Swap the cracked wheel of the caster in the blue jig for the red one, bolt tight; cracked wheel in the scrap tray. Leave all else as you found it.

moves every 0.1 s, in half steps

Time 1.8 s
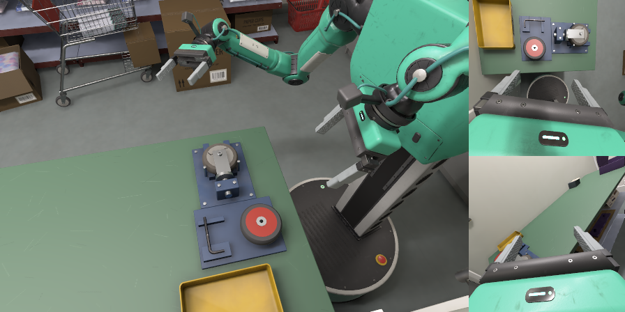C553 R457621406451512414418528550110e558664477 L542605330461592506500493600110e614481300

R502498500 L502498500
B499498502
B496492509
B493484517
L504498504 B490476526
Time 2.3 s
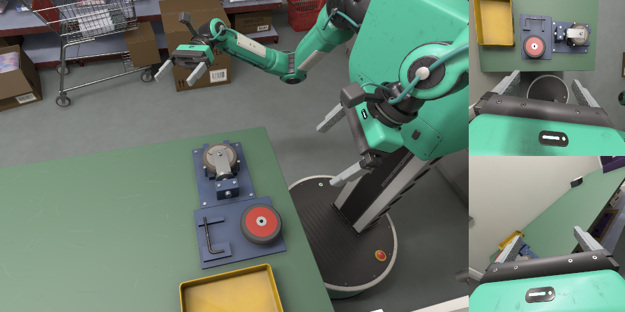C553 R456621404454512412417528547110e556664479 L544605332461592505496493600110e616481304

B486469534
B483462542
B481455548
B480450554
B478444561
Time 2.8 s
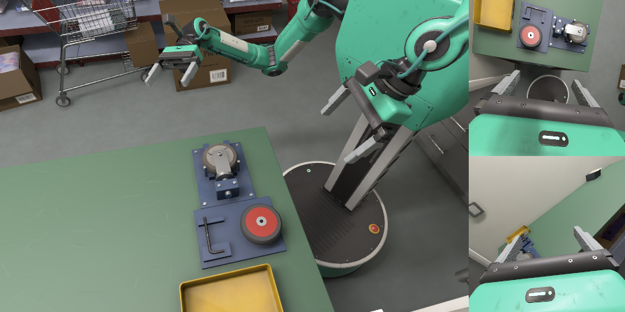C553 R451621400471512405409528532110e538664491 L551605345460592498478493597110e626481328

B477441565
R502498502 B475438567
B474435570
B474434572
B475435570
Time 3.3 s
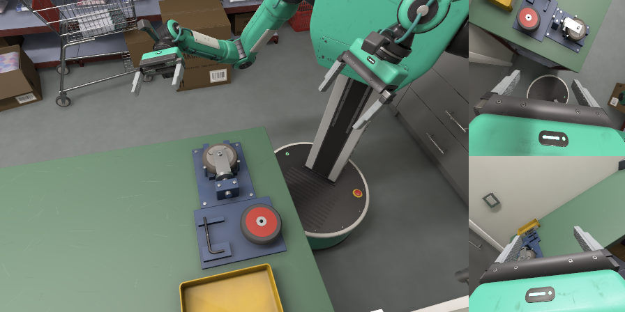C553 R445621393496512401404528507110e506664502 L556605365462592487454493589110e633481367

B475435570
B476439567
B476441564
B477444560
B480450554
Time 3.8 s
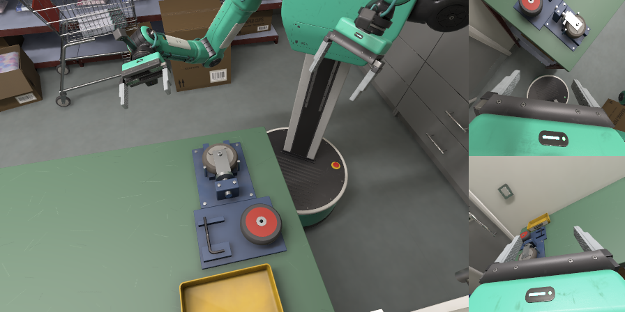C553 R441621385520512403405528484110e473664505 L555605385466592479434493575110e630481406

B482456548
B484463541
B486469534
B490477526
B493485517
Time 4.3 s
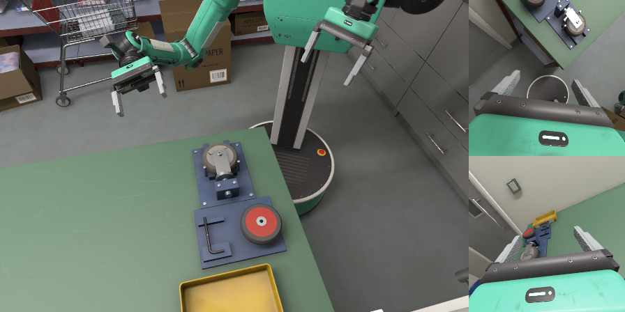C553 R440621380533512406408528472110e454664504 L553605395469592474425493565110e624481428

B497493508
B499494505
B499486509
B498473517
B498461525
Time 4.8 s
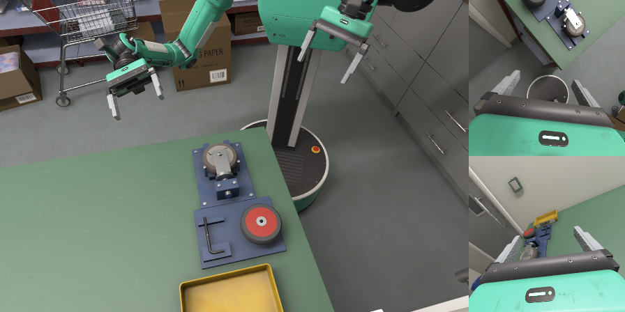C553 R438621377537512408410528468110e447664502 L550605397470592473422492562110e619481433

B497451531
B497444536
B497438540
B497436542
B497438541
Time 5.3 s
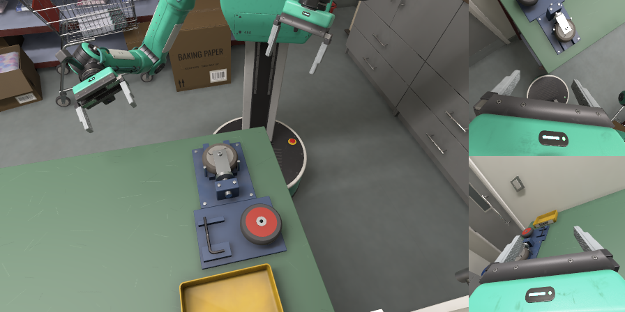C553 R422621368550512414415528455110e416664493 L531605403475592469414493550110e596481449

B497442538
B497449533
B497458527
B498469521
B499481513
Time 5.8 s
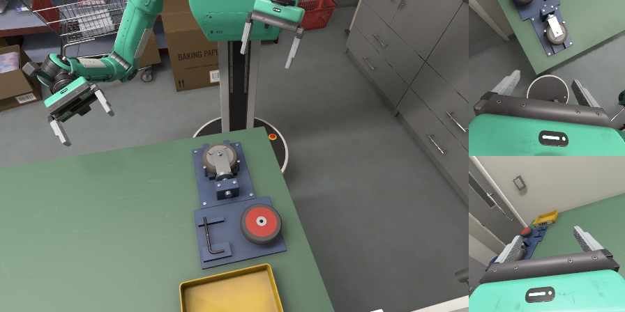C553 R413621360559512420421528446110e391664482 L517605407478592467409493541110e576481460

hold
hold
hold
hold
hold
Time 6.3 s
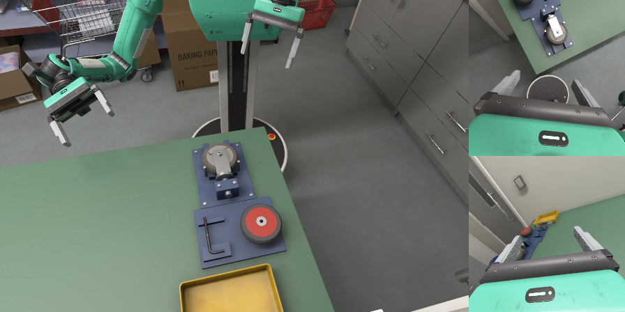C553 R414621360559512420421528446110e390664482 L517605407478592467409493541110e574481460

hold
hold
hold
hold
hold
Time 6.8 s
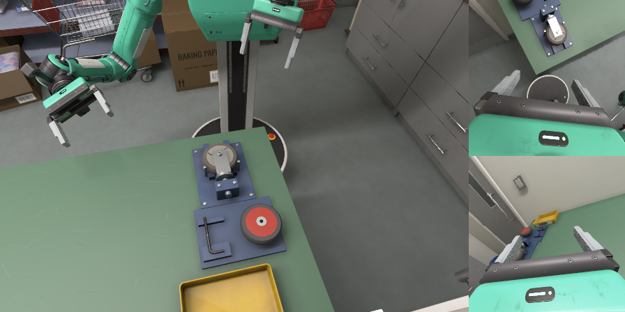C553 R413621360559512420421528446110e390664482 L517605407478592467409493541110e574481460

R514500493506500502460
R531504482514498503460
R551506469524496507460
R564510461530496508460
R570512456532496508460
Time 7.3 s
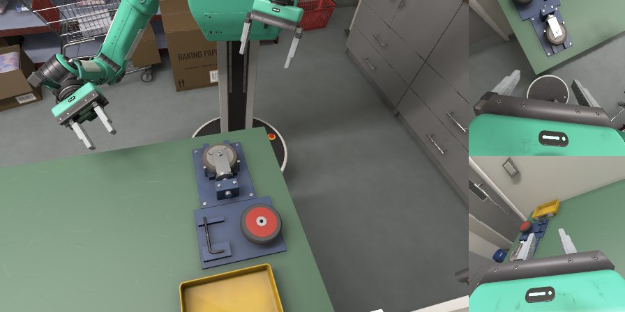C553 R425623352560530426421535450038e383659471 L517605406478592467409493541110e574481460

R570514456534496508464e481470403
R568514458534498508500e493472398
R570516458534498508500e505472396
R570520458534496508500e515474395
R570522458534496508500e529474394
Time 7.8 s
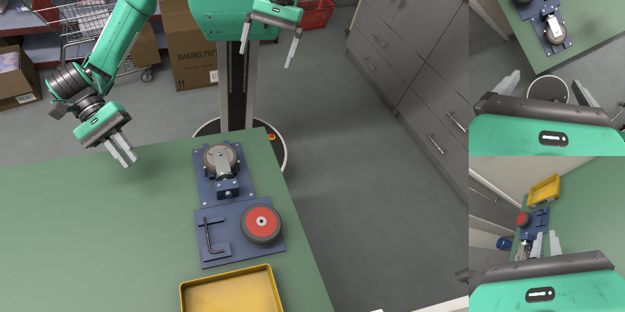C553 R443629339559556442419544461013e381651444 L517605407478592467409493541110e574481460

R568524460534496508500e539476400
R568524460534496508500e547476403
R570528460534496508500e555476405
R570530460534496508500e562476411
R570532460534496508500e568474416
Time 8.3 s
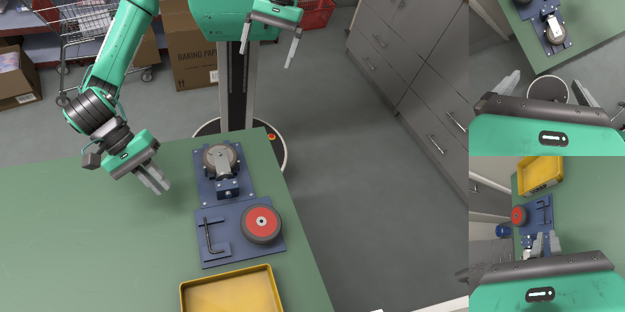C553 R462637327556576466417549473013e394645419 L517605406478592467409493541110e574481460

R570534460532496508500e572472424
R568542462530496508500e573474434
R564548467526496507500
R549546477516498505500
R532542490
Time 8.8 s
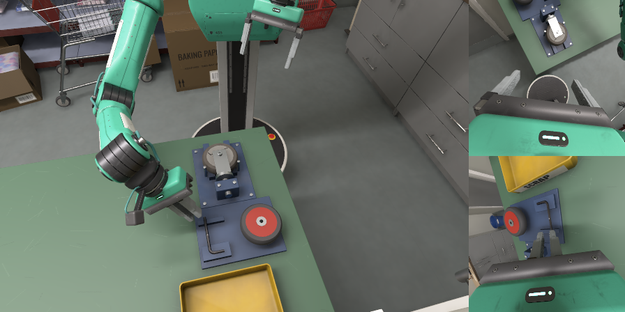C553 R477649318552584487415550482013e411639403 L517605406478592467409493541110e574481461

R516530499
R508518502
R504508500
R504506500
hold
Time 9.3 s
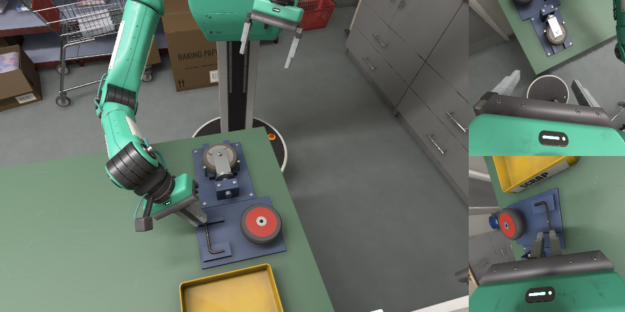C553 R479654318552584486415550482013e413641404 L517605406478592467409493541110e574481461

hold
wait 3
R502496504
hold
hold
hold
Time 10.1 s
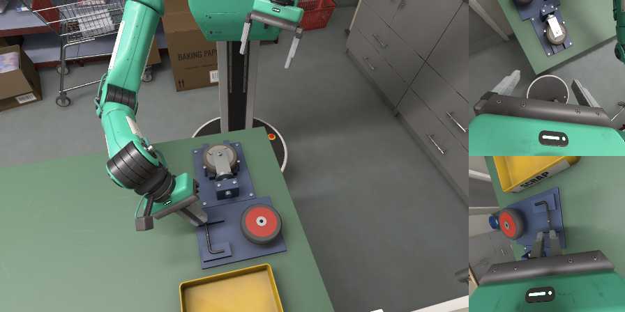C553 R479654318552584486415550482013e413641404 L517605407478592467409493541110e574481461

R504514498
R508530494502500498500
R512532493
R512524495
R512518497
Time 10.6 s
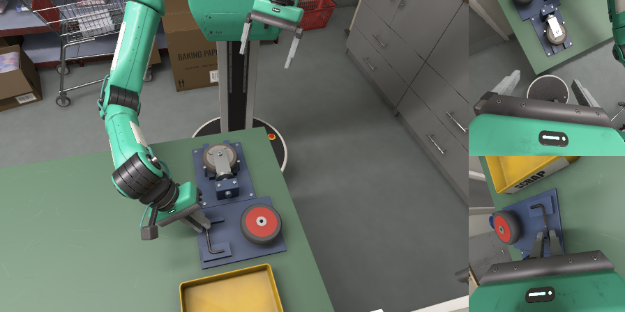C553 R481660316553584487416551482013e415642404 L517605406478592467409493541110e574481461

R510514499
R506510500
R504506500
hold
hold
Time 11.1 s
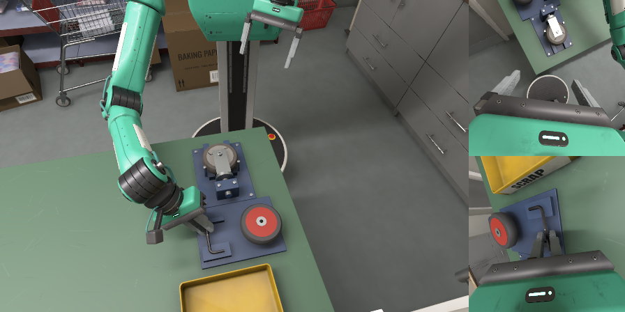C553 R483663316553584487416551482013e416643404 L517605407478592467409493541110e574481461

R502500502500500500487
hold
hold
R500498502
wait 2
R500476502e506496494 L502496506506506502500e556516463
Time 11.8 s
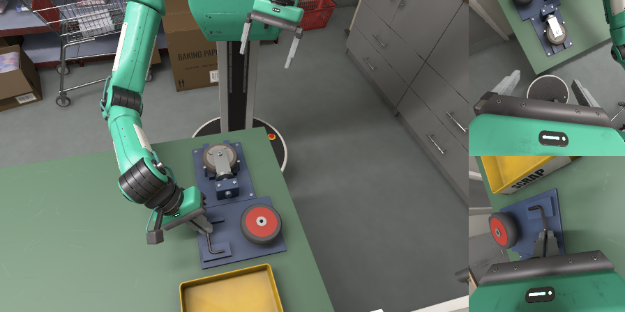C553 R483663316553584487416551482005e416643404 L517605407478592467409493541110e574481461

R500452504498498500500e503490490 L503492512512512505500e617536430
R500438508490492503500 L509488514520516509500e661568404
R497440516482484507500 L513484517524520509500e675600397
R491456520476478507500 L511482519527524511500e661622404
R489472525474476507500 L507480522527524511500e630624419
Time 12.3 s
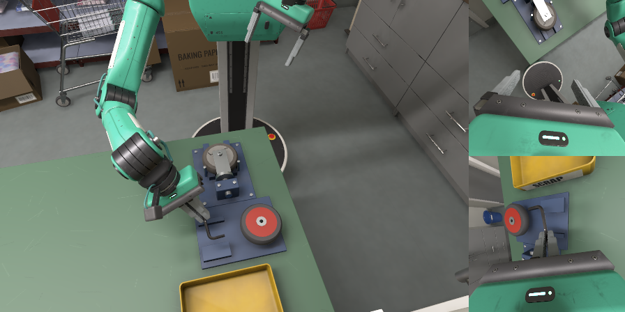C553 R482650319551584482417543465005e412640403 L519601410467594492419476554110e612501438

R487480525472476507500 L505480522529524511500
R487480523472474507500 L505480522529524511500e568598451
R487482523472474509500 L505478522527524511500e556600451
R489484525472474509500 L507478522527524511500e546604452
R489482525472474507500 L509480520529526511500e536602452
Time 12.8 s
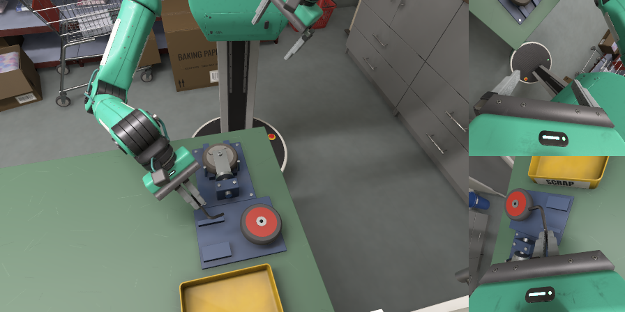C553 R478645325549582472426523437005e404641408 L521595416460589523436455562110e632528424

R489480523472476507500 L509480520529526511500e524596455
R489480523472476507500 L507478520527524511500e514594457
R489484525472476507500 L507478520527524511500e510590461
R491484524472474509500 L507480518527524511500e500584462
R491484522472474509500 L507482516525526511500e492586460
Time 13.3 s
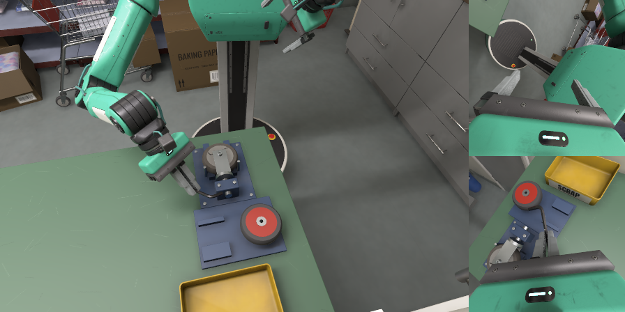C553 R476640331550578462442498419005e395641413 L524590420461575553455434560110e635553414

R493486522474476507500 L505484512525526513500e488590461
R495488522474476507500 L502488506523526515500e482588463
R497488522472476507500 L492504492513524517500e474584463
R499490524472474507500 L481522477501518520500e468584466
R501492524472474509500e485496513 L472538463485506513500e471572473
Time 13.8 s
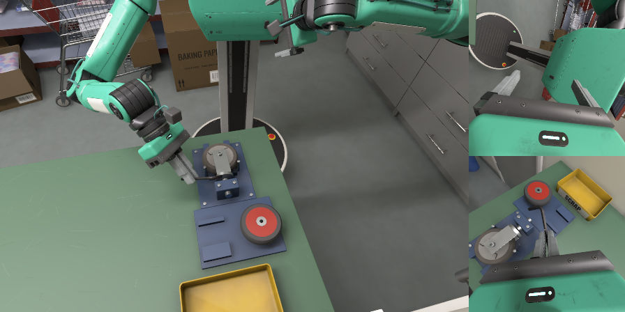C553 R475638336554571456463472411005e387640420 L521591417464563569479423560110e630576404

R503494524472476509500e479500519 L468548458472496505500e473560479
R503496524472476507500 L470550459466490500500e479546485
R503494524472474507500 L472546459464486498500
R505496524472474507500 L474542461464486496500
R505496524472476507500 L476540463464484496500
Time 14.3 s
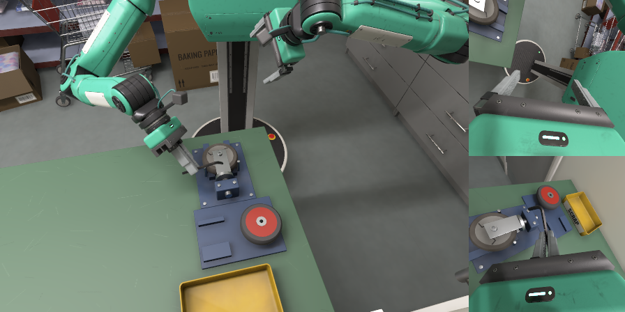C553 R476637342559564451487447416005e381640425 L513604405458581542472445578110e624584401

R505496524472476507500 L478542465464484496500
R507496524474476507500 L478540465464484496500
R507496524472474507500e491496510 L478538463466484494500e490482491
R505496524472474509500e481490519 L480536465466484494500
R503498526472476509500e477486519 L480534465466484494500
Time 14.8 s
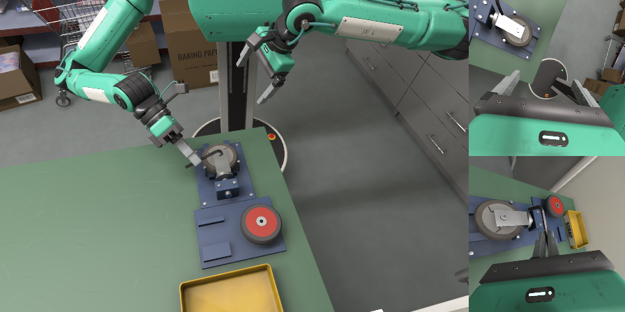C553 R477636348566556450511428432005e375638431 L507615395458591507457473586110e622580399

R505496526472476507500 L480532467466484494500
R505498526472476507500 L482534467466484494500
R505496524472474507500 L482534463464484494500
R507498524476476507500 L482532465466486494500
R505500522478480507500 L482530467466486494500
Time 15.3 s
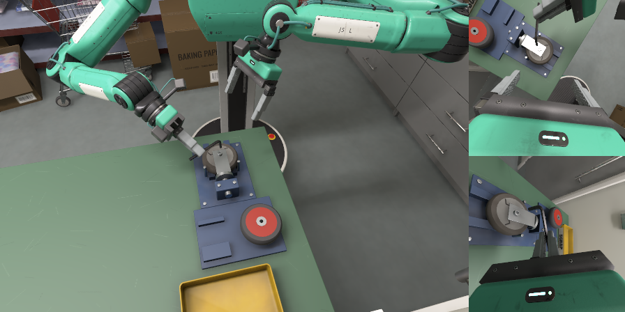C553 R479636354573550453529415456005e369634436 L501624385465589473445503583110e615579394

R503506516484486505500 L482530467468484496500
R503512510490492503500 L484528471470486496500
R502514504 L489520479476490495500
R502512502 L493512486484492497500
R502506502 L498504494492496498500
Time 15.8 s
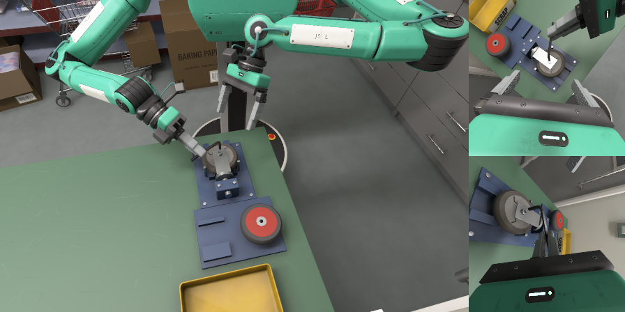C553 R479640355574548454533413463005e368634438 L497630379471582451437522574110e605581390

R502502504 L502500500
hold
R502498502
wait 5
R504498502 L504496504
hold
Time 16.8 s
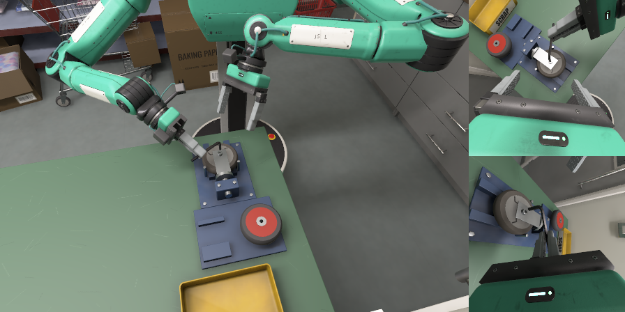C553 R479640355574548454533413463005e368635438 L498630379472582451437522574110e605581390

L502498504
hold
hold
R498504502500500502500
R496510500498502504500
R498510500498502504500
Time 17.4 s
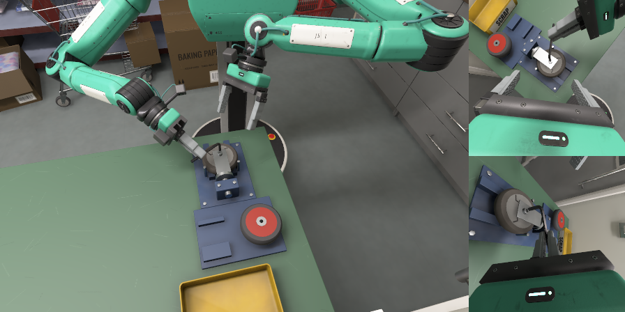C553 R479641355573549453534414463005e368635439 L498630379471582451437522574110e605581390

R500508500
R502506502
R502506502
hold
hold
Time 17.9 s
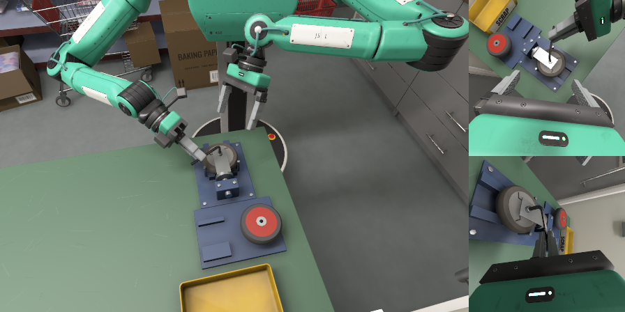C553 R479644355573549453534414463005e368635439 L498630379471582451437522574110e605581390

hold
R508498496500496500500
R516498491500492500500
R518498491500480500500
R518498493500470500500
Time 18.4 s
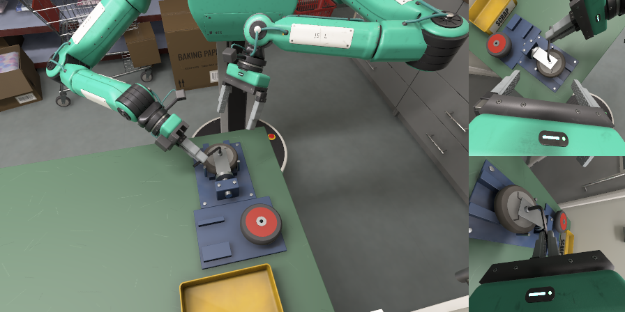C553 R480644354576550459537414465005e369634436 L497630379472582451437523574110e605581390

R520498491498464500500
R522498491496462500500
R522498491496460500500
R522498493496460500500
R524498495496462500500
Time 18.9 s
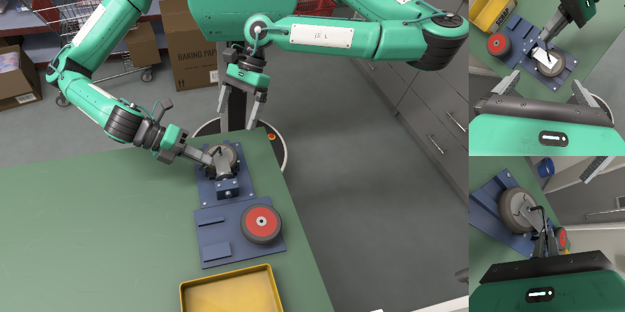C553 R483644352586550489547414480006e375633426 L498630379472582451437523574110e605581390

R524498495496462500500
R526498497496462500500
R524500499498464500500
R516500501498474500500
R510498501498486500500
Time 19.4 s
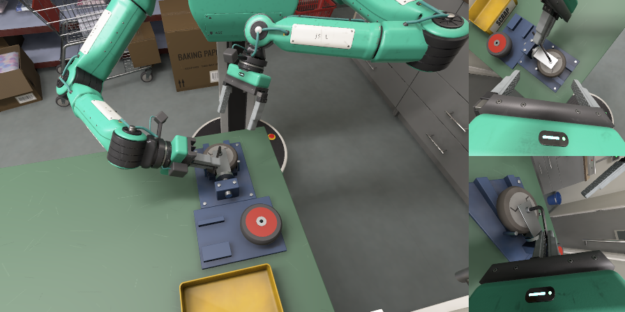C553 R489643351585549517551414496005e386634414 L498630379471582451437522574110e605581390

hold
hold
hold
hold
hold
R498504500508502500500
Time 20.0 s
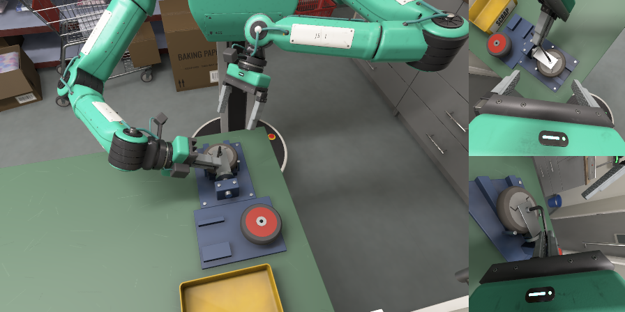C553 R489643351585549518551414498005e386634414 L498630379471582451437522574110e605581390

R496506500514504499500
hold
R498494502
R500486504500500500500
R500478502502500500500
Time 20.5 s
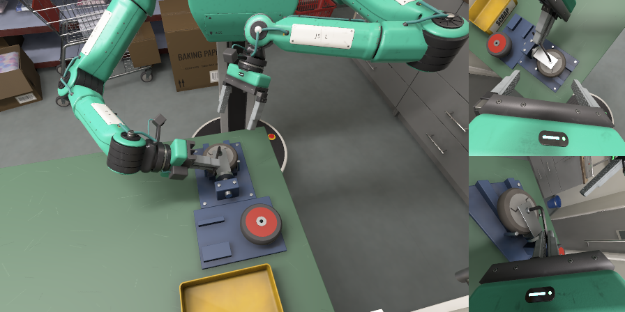C553 R488643351586548520550414491005e386634414 L498630379471582451437522574110e605581390

R500468498506506500500
R500464494512512501500
R497474490520518501500
R495488486524524501500
R495494484526526501500
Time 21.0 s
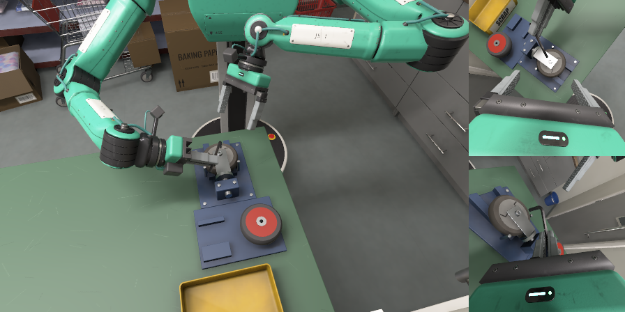C553 R488637348588546515548417473005e385632413 L498630379471582451437522574110e605581390

R495494486526526503500
R495496486526528503500
R495496484526528501500 L502498502500498500460
R495498484526526501500 L498502498504494500460
R495498484526526503500 L496506494510488499460
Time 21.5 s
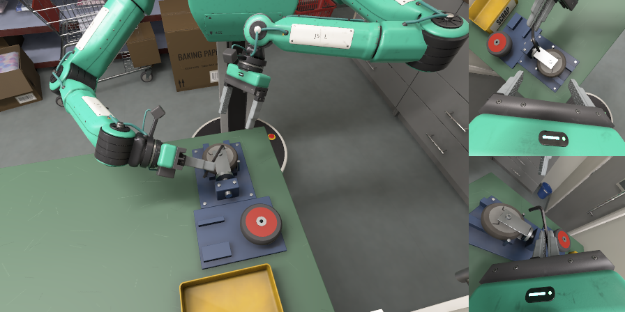C553 R486637344590544504538428442005e382630415 L498630378473583451435522573085e604581389

R495496484526528503500 L494512490516480499460
R495496484526526501500 L491516488520474499461
R495498484526526501500 L489516487524470499500
R495498484526526503500 L489516487524470499500
R495496486526526503500 L489516487524472497500
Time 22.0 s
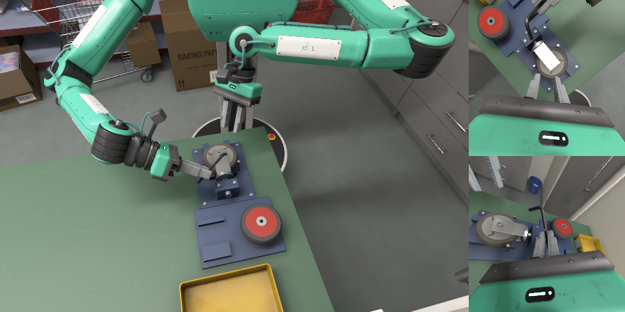C553 R484637339589546493522446419005e379628415 L495635375484592463420510559028e596584387

R495496486526526503500 L489516487524472497500
R493498484526526501500 L489516489522472499500
R493498484526528501500 L489516489522470499500
R495498484526528503500 L489514487524470499500
R495498486526526503500 L487514487524470499500
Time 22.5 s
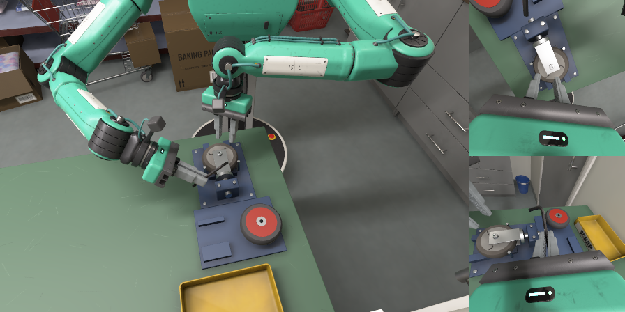C553 R482636334585550483499469405005e377624415 L491639370494598482407501536028e588588385

R497500486526526503500 L489516489522472497500
R497502486526526503500 L490514491520474497500
R499504486526526501500 L492516492516480499500
R499504486526528501500 L494518496512486499500
R501506486528528503500 L498516500
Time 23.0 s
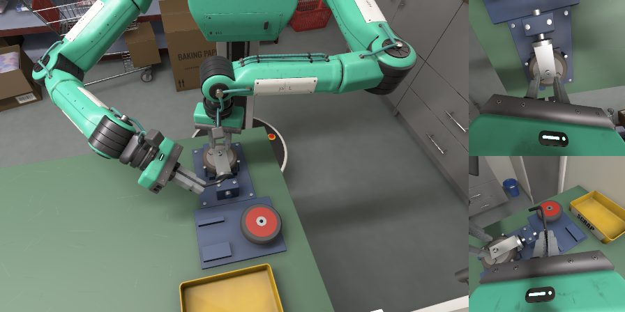C553 R481638330579556476475493403005e377621413 L488644367498600499401498516028e581593384

R501506486526526503500 L502512502
R503508488526526503500 L502508502
R503512488526526501500 L502504502
R503512486526526501500 L502500502500498502500
R503514488526526503500 L502498502500496500500
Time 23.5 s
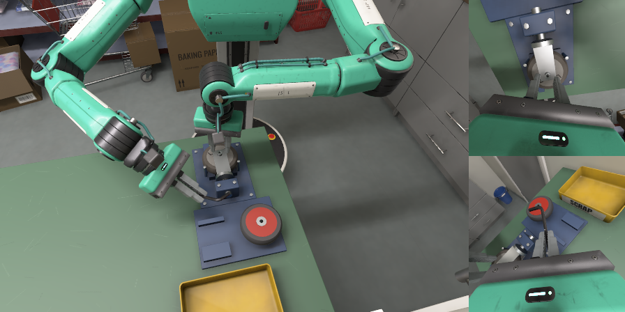C553 R481641325572563473453517413005e379619409 L488647367498600500401498515028e581594384

R505512488528526503500
R505512488526526503500
R503512488526528503500
R505512488526528501500
R505512488526526501500
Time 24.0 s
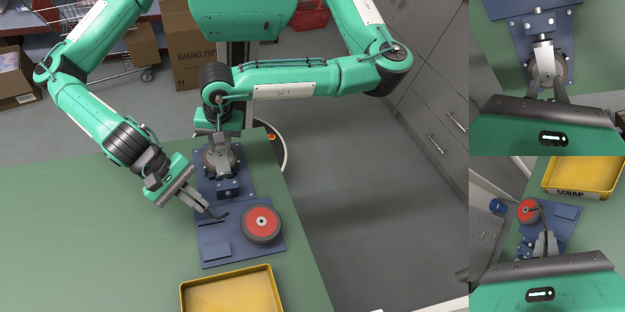C553 R482645321565571473433536435005e384617405 L488647367499600500401499513028e581594384

R505514490526526503500
R503514490526526503500
R505512490526526503500
R505510488526526503500
R505514490526526501500
